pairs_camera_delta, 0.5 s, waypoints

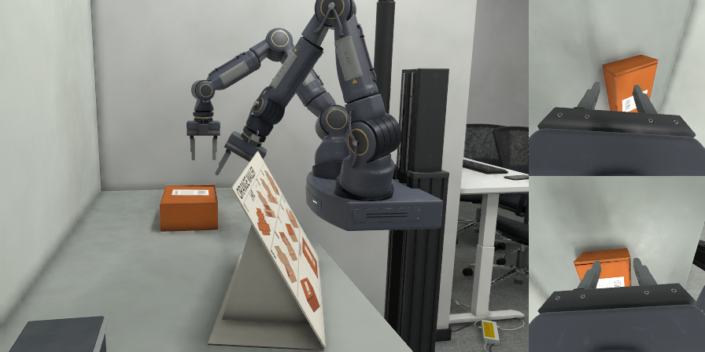R -207 -67 1644, -1 98 19, 99 -1 12, 60. L -100 3 1376, -50 83 24, -86 -50 -6, 60. Base. Camera 422, 1 -98 -19

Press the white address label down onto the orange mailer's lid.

done
